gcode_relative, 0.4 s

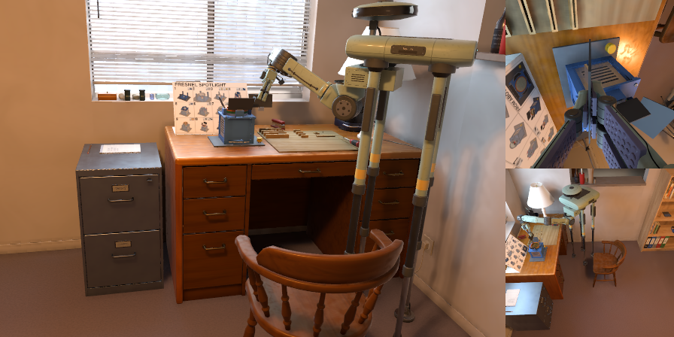R 741 -225 217, 8 52 -85, -61 70 37, 1. Base. Camera -252 1900 576, 41 -86 -31, -89 -45 5

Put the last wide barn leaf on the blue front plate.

G91 G1 X68.2 Y54.0 Z35.8 A-0.2 B0.3 C0.4 S0.0
